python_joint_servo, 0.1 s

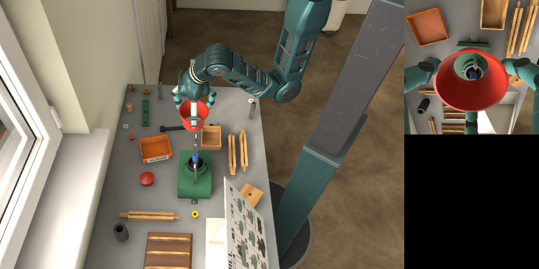R joints -56 -6 137 -30 -101 -145, 272 191 277, 0 -1 -100, -99 -14 0, 85, tips 0 -52 153, 44 25 152, -43 25 152. Torso joints 831. Base. Camera -158 759 1042, 36 -52 -78, -80 -60 3
arm.servo_j([-0.985, -0.103, 2.394, -0.518, -1.760, -2.535])
arm.gripper.move(0.085)
arm.move_thumb(0.000, -0.052, 0.153)
arm.move_index(0.044, 0.025, 0.152)
arm.move_middle(-0.043, 0.025, 0.152)
torso.move(0.831)
base.move(0.000, 0.000, 0.000)

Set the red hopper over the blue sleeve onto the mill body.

arm.servo_j([-1.117, -0.051, 2.421, -0.502, -1.820, -2.591])
arm.gripper.move(0.071)
arm.move_thumb(0.000, -0.042, 0.152)
arm.move_index(0.029, 0.017, 0.151)
arm.move_middle(-0.029, 0.017, 0.150)
